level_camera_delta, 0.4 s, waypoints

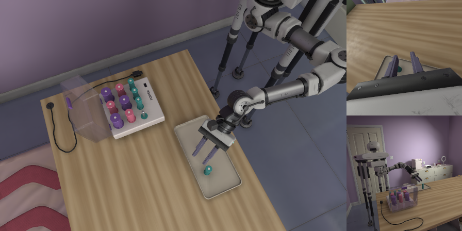R 90 844 216, -52 59 -62, -76 1 65, 32. Base. Camera 959, 0 92 40, 100 0 0

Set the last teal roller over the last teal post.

R535510472501491500500 B500500500
